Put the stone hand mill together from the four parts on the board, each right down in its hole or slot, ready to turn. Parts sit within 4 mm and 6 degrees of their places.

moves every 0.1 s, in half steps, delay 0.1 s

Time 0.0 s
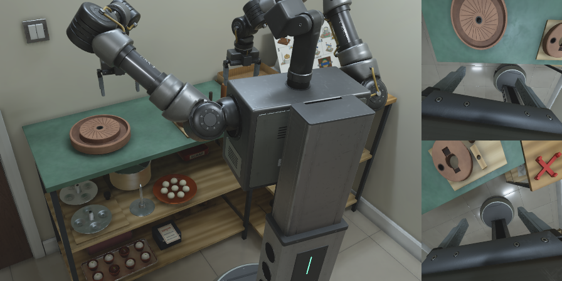C536 R533681589500600500595500532110e590580568 L425680561500600500595500533110e425599500

hold
B500500497
B500500489
B500500478
B500500467
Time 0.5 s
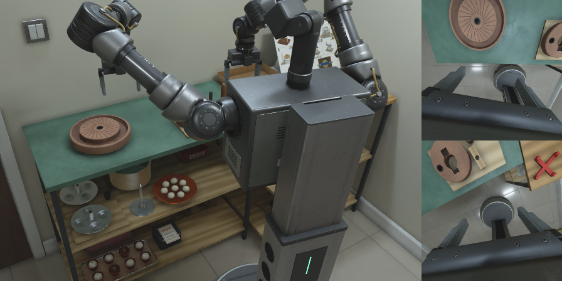C536 R536681589500600500596500530110e592580567 L427680565500600500595500530110e425599504

R504500502 L504498504 B500500457
B500500447
R504500500 L504500502 B500500440
B500500433
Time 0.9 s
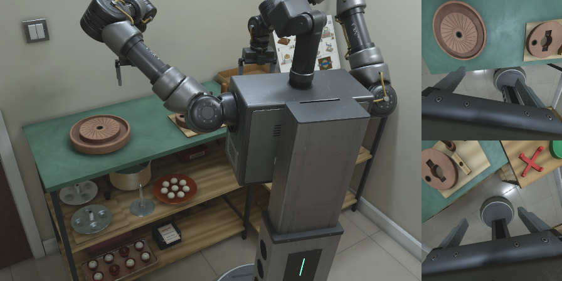C536 R550681592500600500598500518110e601580564 L439680582500600500598500518110e429599518

B500500426
R502500500 L502498500 B500500421
B500500419
B500500417
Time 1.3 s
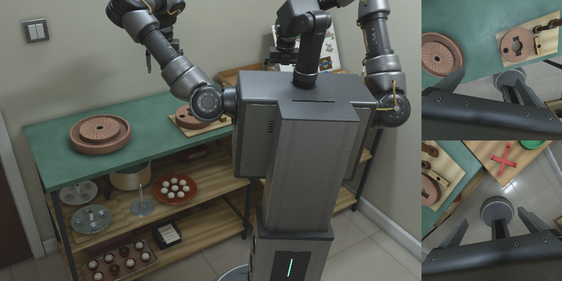C536 R575681593500600500600500496110e618580555 L464680607500600500600500496110e440599546

L502500500 B500500418
B500500419
B500500423
B500500426
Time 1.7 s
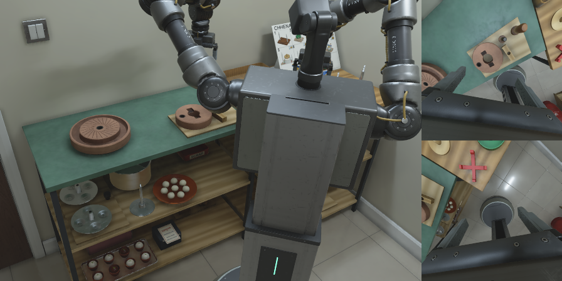C536 R602681588500600500596500472110e635580541 L498680628500600500596500473110e460599574

B500500433
L498498498 B500500440
B500500449
B500500459
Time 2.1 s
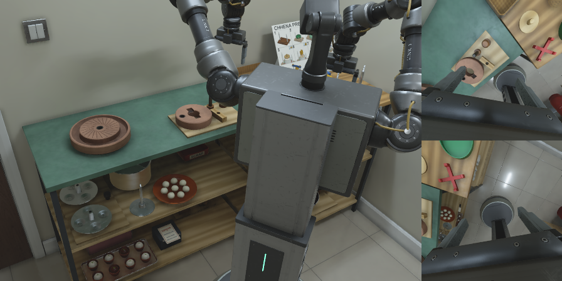C536 R622681579500600500589500455110e646580526 L528680638500600500589500455110e481599594

L496500500 B500500469
B500500479
R498498502 L496500500 B500500490
R496498502 L496500500
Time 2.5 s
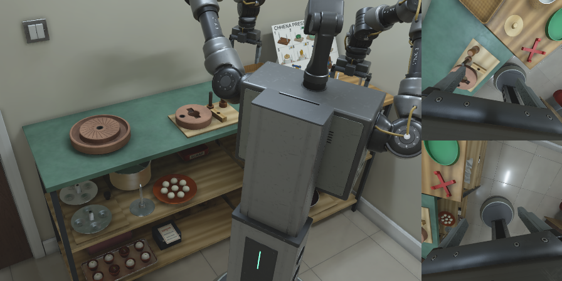C536 R630681574500600500585500447110e650580518 L541680641500600500585500447110e493599602

hold
hold
hold
hold
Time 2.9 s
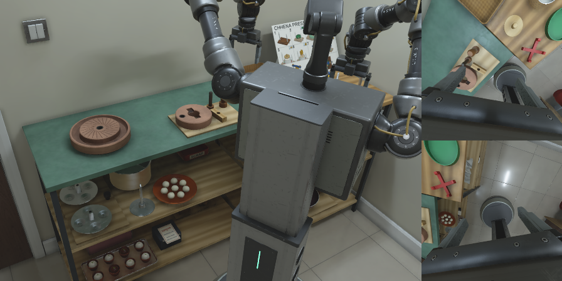C536 R630681574500600500585500447110e650580517 L540680641500600500585500447110e493599602

L480522502500514500460
L456546503500528500460
L436570504500542500460
L426580506500550500460
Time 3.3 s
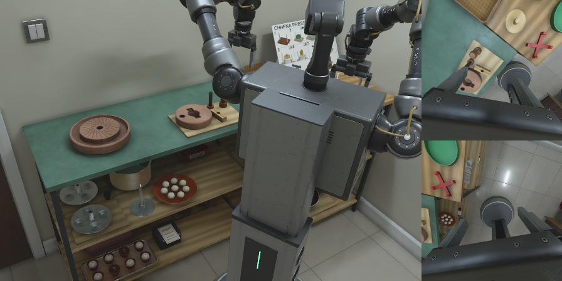C536 R630681574500600500585500447110e650580517 L535686641500600500578500437095e489602602

L422584508500554500460
L422586506500554500463
L424584506500552500500
L428582506500550500500
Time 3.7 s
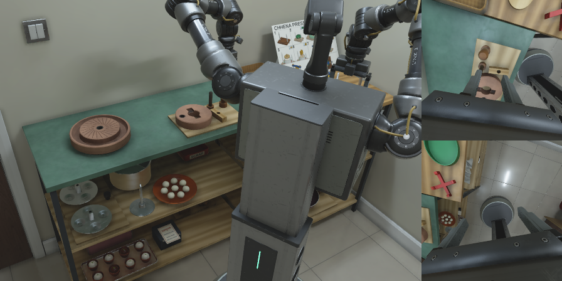C536 R630681574500600500585500447110e650580517 L519704642500600499548499412038e478611603

L442570507502540500500
L458556503502528500500
L480530500
hold
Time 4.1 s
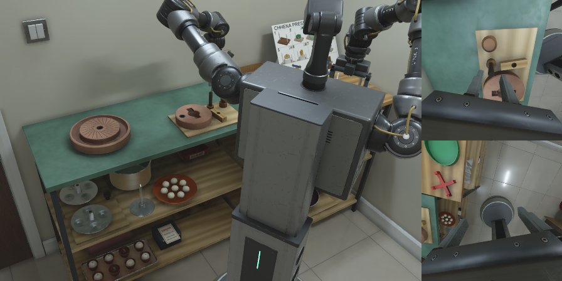C536 R630681574500600500585500447110e650580517 L507718643500600500525500403036e471620602

L502498500
L502498500500500500500
hold
L500502500
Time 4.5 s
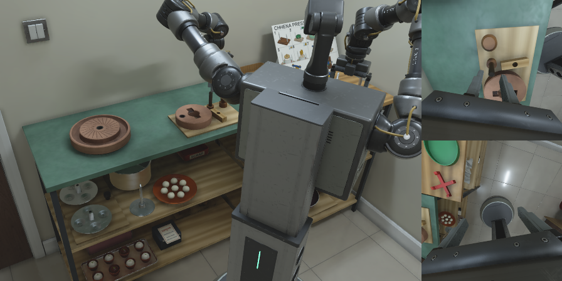C536 R630681574500600500585500447110e650580517 L507718643500600500524500403036e470621602

L500514498
L498530498
L498544498
L500548500
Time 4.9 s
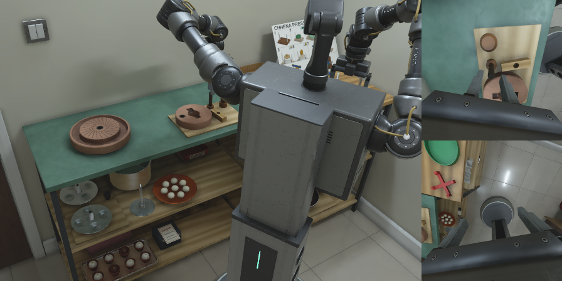C536 R630681574500600500585500447110e650580517 L507723643500600500524500403036e471623604

L500542498
L500534500
L500518500
hold
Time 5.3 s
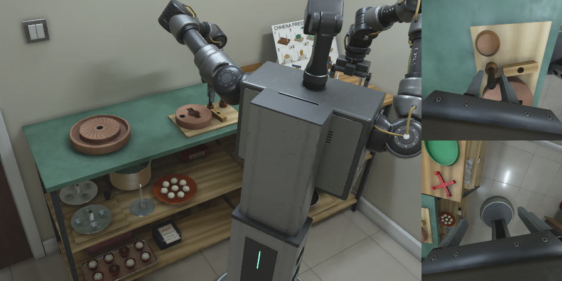C536 R630681574500600500585500447110e650580517 L507731643500600500524500403036e472626605

hold
L500500498500500500464
hold
hold
hold
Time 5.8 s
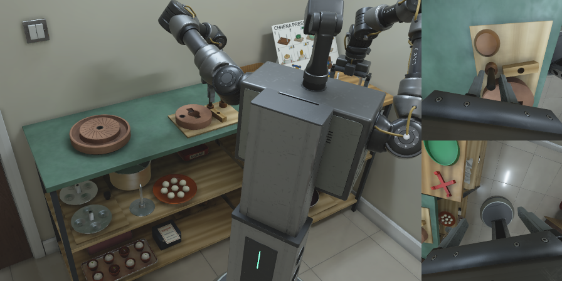C536 R630681574500600500585500447110e650580517 L507731643500600500524500403026e472627606

hold
hold
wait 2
L500472500e494492494
L500442500500502500500e490478486
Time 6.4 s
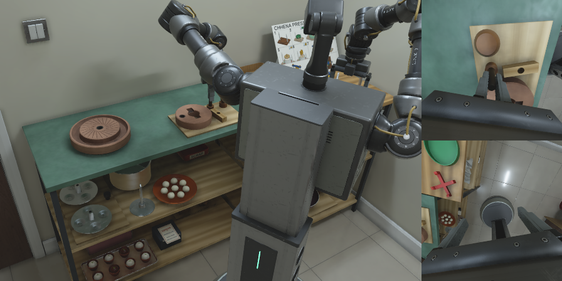C536 R630681574500600500585500447110e650580517 L507731643500600500524500403015e472627606

L498412498500510500500e485464476
L488402492500522502500
L465406479500538500500
L439424466500552500500e447470443
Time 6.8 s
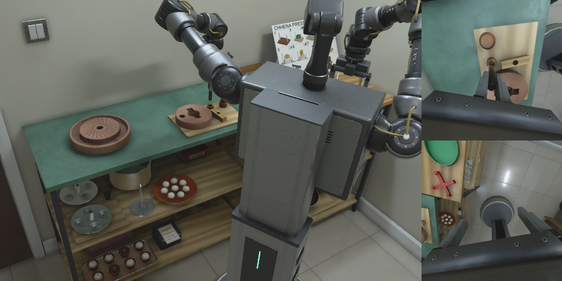C536 R630681574500600500585500447110e650580517 L506716643500600500517500402015e468621601

L417456458500558500500e442474435
L403482452500560502500e442478431
L399502447500560502500e446482429
L401510448500558502500e450488429
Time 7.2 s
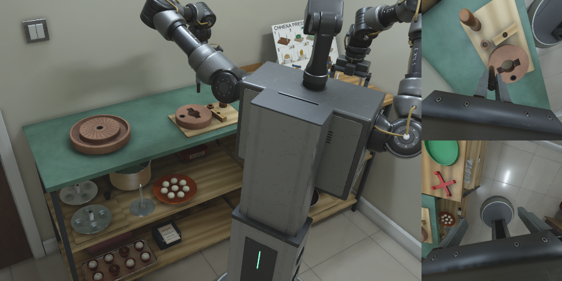C536 R630681574500600500585500447110e650580517 L491705635501600500478500402015e456615587

L401510448500558502500e454490429
L401510448500560502500e462486429
L401510448500560502500e472478433
L399510445500560502500
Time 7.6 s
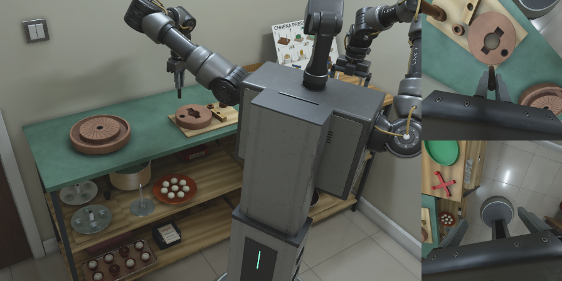C536 R630681574500600500585500447110e650580517 L471707624500600500440501420015e446613573

L399510447500560502500
L401510448500558500500
L401510448498560500500
L401510448500560502500
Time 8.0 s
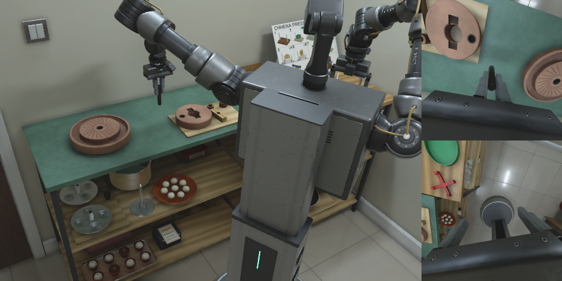C536 R630681574500600500585500447110e650580517 L450710613500600500412500452015e442608560

L401510450500560502500
L401508450500560502500
L401508448500560500500
L401508448500560500500
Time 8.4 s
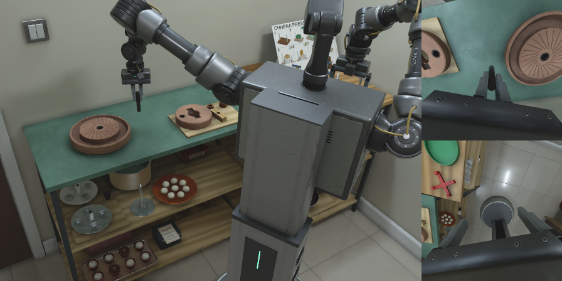C536 R630681574500600500585500447110e650580517 L429712603500600500400500492015e442605552

L403510450500560502500
L403510450500560502500
L411512454500554500500
L419514456500548500500
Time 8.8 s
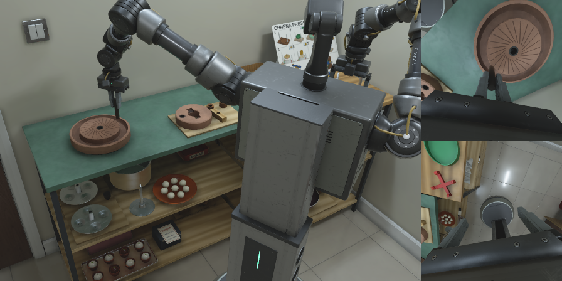C536 R630681574500600500585500447110e650580517 L409715592500600500406500534015e441606550

L439514466500536502500
L459512479500522502500
L482508490500510502500
hold
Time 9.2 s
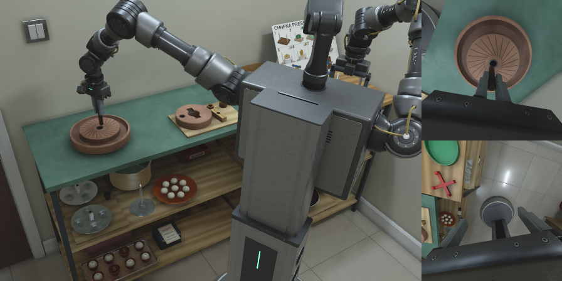C536 R630681574500600500585500447110e650580517 L396718585500600500418500558015e439609551

hold
hold
L500498500
hold
L500500498
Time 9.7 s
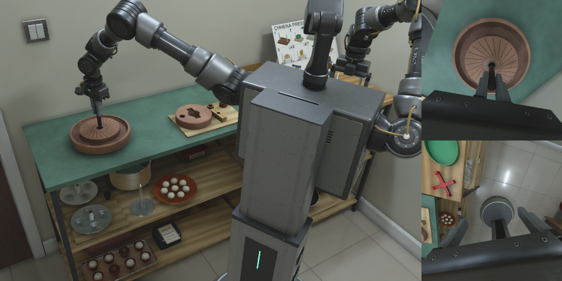C536 R630681574500600500585500447110e650580517 L395718585500600500419500559015e439610551

L500504496
L500508496
L500510498
L500512500
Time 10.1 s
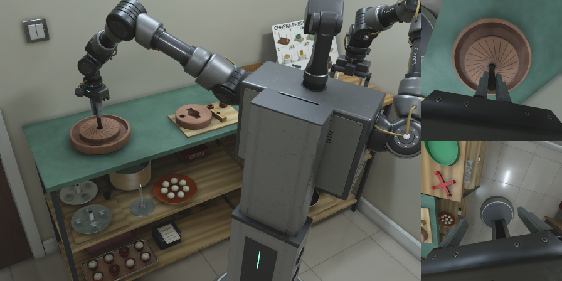C536 R630681574500600500585500447110e650580517 L395720584500600500419500559015e438611551

L500512502
L502510500
L502510500
L502510500
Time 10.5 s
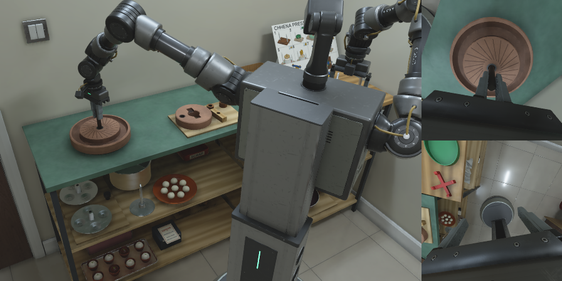C536 R630681574500600500585500447110e650580517 L395722584499600500419500559015e438612552

L502510500
L502510500
L502512500
L502512500
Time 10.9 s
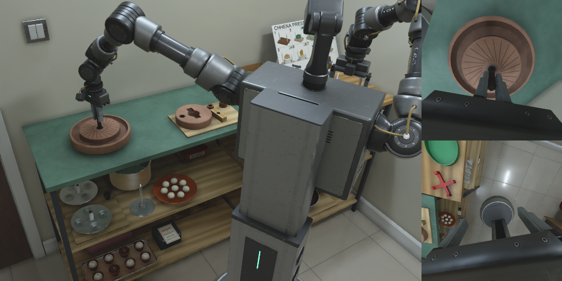C536 R630681574500600500585500447110e650580517 L395725584499600500419500559015e437614552

L502510500
L502510500
L502510500
L502508500
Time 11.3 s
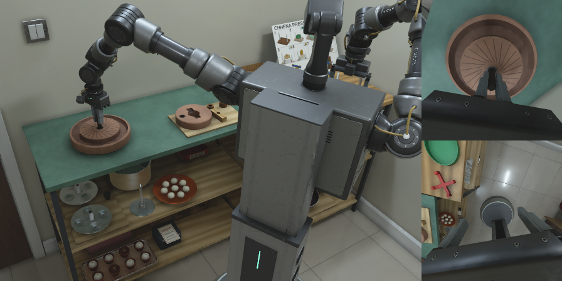C536 R630681574500600500585500447110e650580517 L395727584499600500419500559015e436615553

L502504500
hold
hold
L502500500500500498516
hold
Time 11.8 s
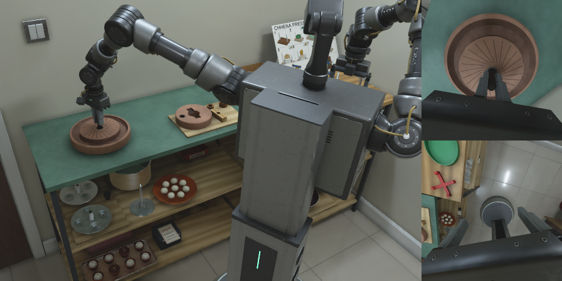C536 R630681574500600500585500447110e650580517 L395728584499600500419500559015e436616553

hold
L500498500
hold
hold
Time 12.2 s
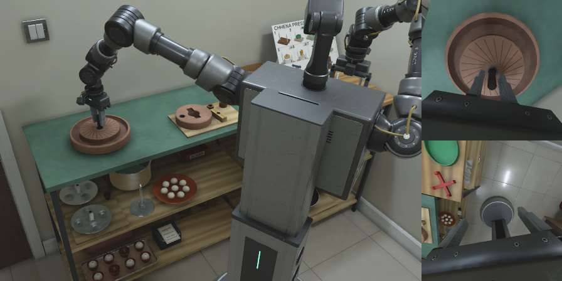C536 R630681574500600500585500447110e650580517 L395728584500600500419500559031e436617553

L498472500
L500442500
L502414498
L514406500500504500539e528440481
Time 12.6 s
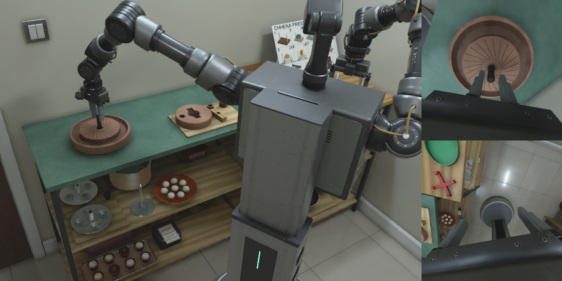C536 R630681574500600500585500447110e650580517 L395721585500600500419500559031e437613552

L542424511500522500500
L575456522500540500500
L595490528500550500500
L599514530500552500500
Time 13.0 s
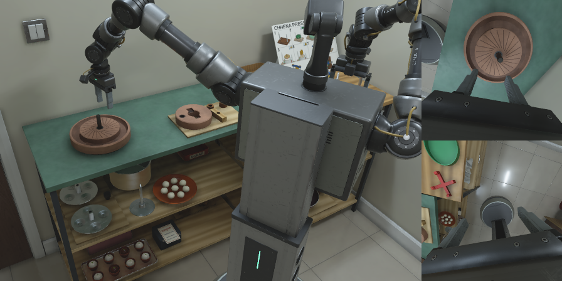C536 R630681574500600500585500447110e650580517 L405708587499600500432500573067e444600550

L601526529500552498500
L601530529500552498500
L599530526500552500500
L601530527500552500500
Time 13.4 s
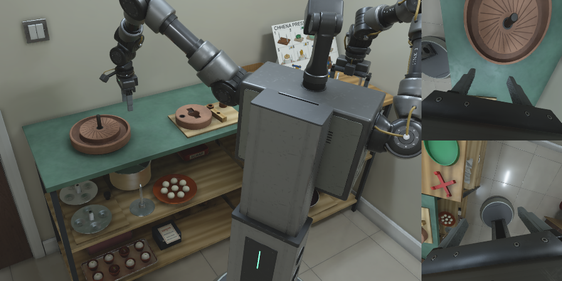C536 R630681574500600500585500447110e650580517 L426713593500600500463500593070e449596554

L601528529500552498500
L601528531500552498500
L599530528500552500500
L599530526500552500500
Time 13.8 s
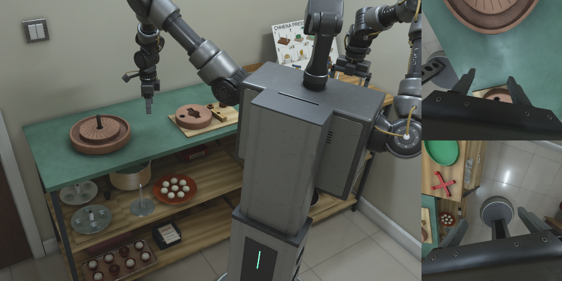C536 R630681574500600500585500447110e650580517 L447719599500600500500500600070e452596563

L597528528500550500500
L599530528500552498500
L597530528500550498500
L591532524500548500500
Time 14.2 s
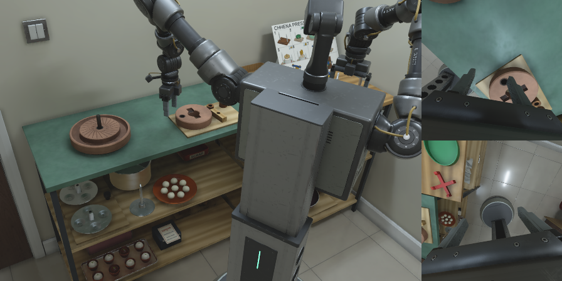C536 R630681574500600500585500447110e650580517 L470726606500600500541500591070e456602577

L574530520500536500500
L552526515500524500500
L528514509500512498500
L510506502
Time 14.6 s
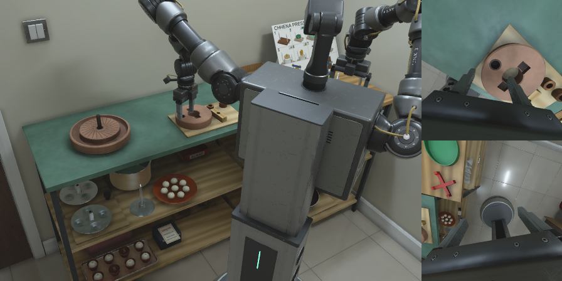C536 R630681574500600500585500447110e650580517 L481731609499600500558501582070e458608584

hold
hold
L500514500
L500530498
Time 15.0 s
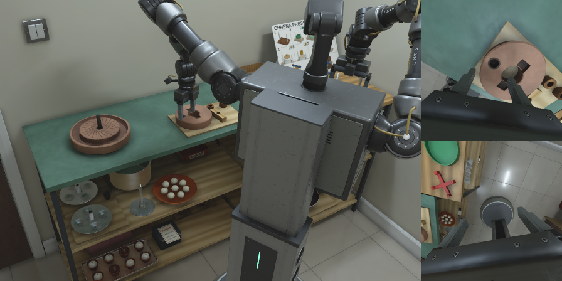C536 R630681574500600500585500447110e650580517 L481732609500600500558500581070e458609585

L500544498
L500544500
L500538500
L500528500
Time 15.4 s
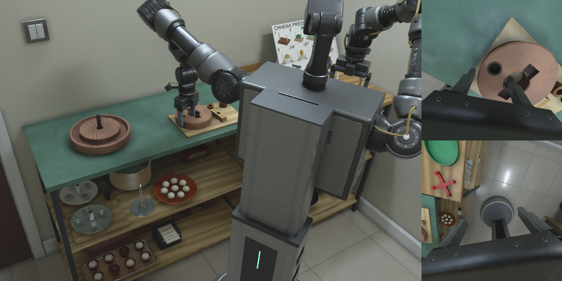C536 R630681574500600500585500447110e650580517 L481740609500600499558500581070e456616588

hold
L500504498
hold
L500500498500500500471
hold
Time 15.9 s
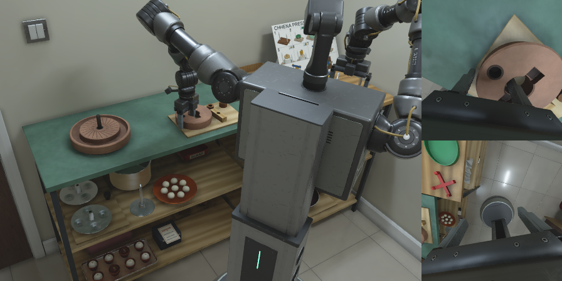C536 R630681574500600500585500447110e650580517 L481743609500600500558500581070e455620589

hold
hold
hold
hold
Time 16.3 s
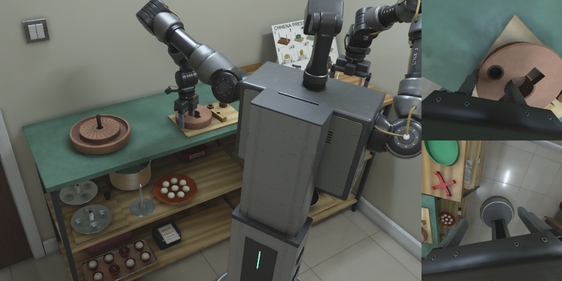C536 R630681574500600500585500447110e650580517 L481743609500600500557500582056e455620589

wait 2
L502476500
L502450500
L502420504504494500500
L498392500506482498500
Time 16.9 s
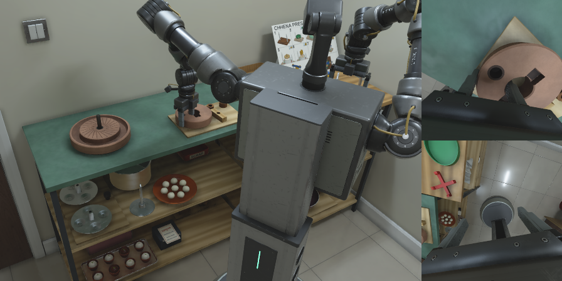C536 R630681575500600500585500447110e650580517 L481740609499600497558503581056e456617589

L484384492506466498500
L464392483504454498500
L441416473504444500500
L421438468504442500500
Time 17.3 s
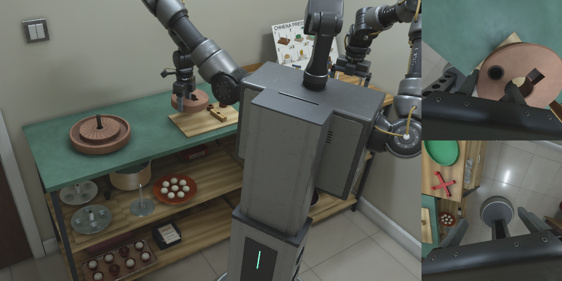C536 R630681574500600500585500447110e650580517 L477720607499600498539502592056e459599577

L407464462504442500500e478474423
L403478460506444500500e476490433
L403488456506446500500e474498437
L401490458506444500500e475500441
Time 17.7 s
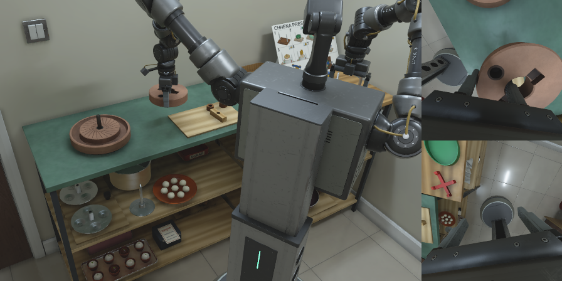C536 R630681574500600500585500447110e650580517 L459713600500600497498503600056e455593562

L399490457506444502500e477502447
L401488458506444504500e481504452
L403488456504444504500
L401488456504444504500
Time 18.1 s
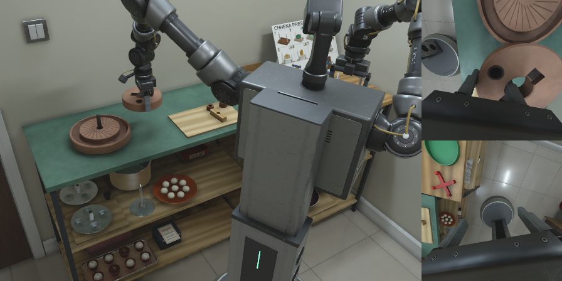C536 R630681574500600500585500447110e650580517 L436713590501600498454503589056e449594550

L403490458506446504500
L409492460506450504500
L421492466504456504500
L433492470502462506500
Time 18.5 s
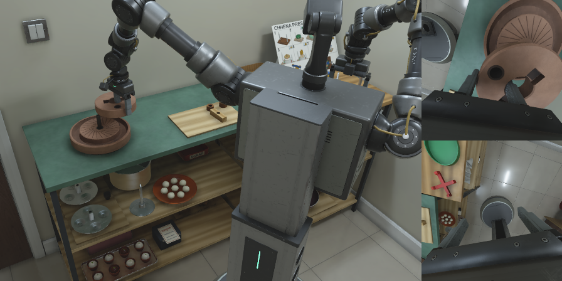C536 R630681574500600500585500447110e650580517 L417713581503600499424503564056e444599544

L455496479504476506500
L470498487504488506500
L488494494504496506500
hold
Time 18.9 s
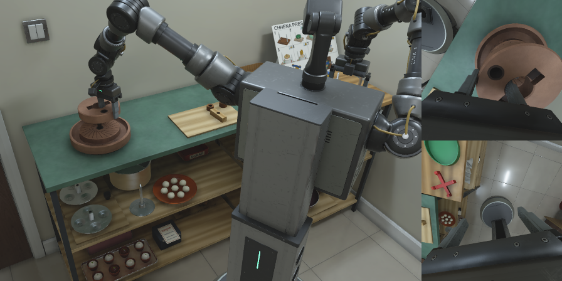C536 R630681574500600500585500447110e650580517 L408715577503600499414503552056e442601543

hold
hold
L500488500504500506500
hold
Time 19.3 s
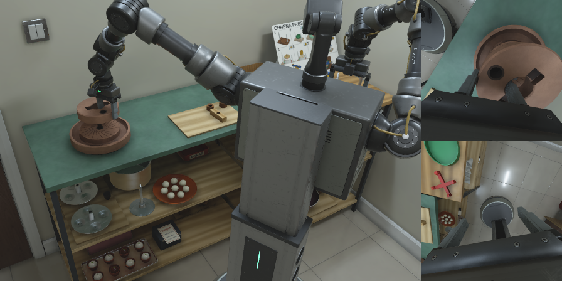C536 R630681574500600500585500447110e650580517 L407715577502600499414502551056e442602543

L500496498504500506500
L502512498
L502528500
L502536502502500506500
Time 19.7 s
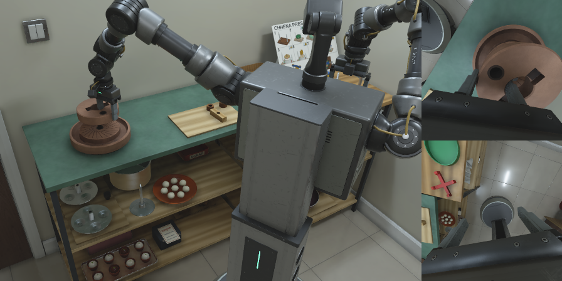C536 R630681574500600500585500447110e650580517 L407717577501600500414501551056e441603543

L498538504
L496534502
L496528502
L498522500504498506500
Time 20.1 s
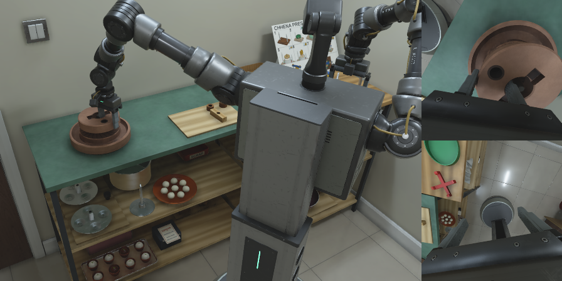C536 R629681574500600500585500447110e650580517 L407727578501600499414501551056e438610546

L500514500
L500506498
L502506500500500500510
L502506498500500500505
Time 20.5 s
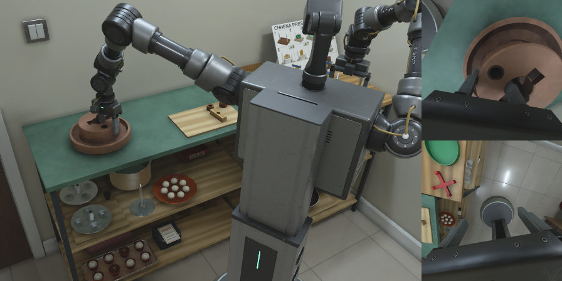C536 R630681574500600500585500447110e650580517 L406732578500600500414500550056e436613547

hold
hold
L500502500
hold
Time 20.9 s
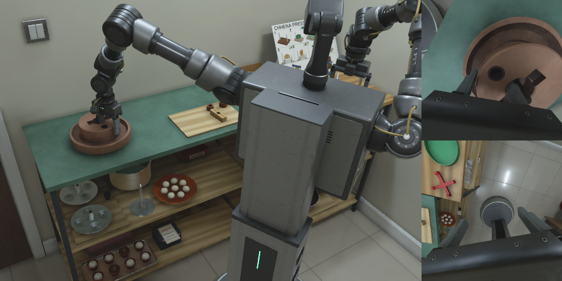C536 R630681574500600500585500447110e650580517 L406733578500600500414500550061e436614547

hold
hold
hold
L500470500
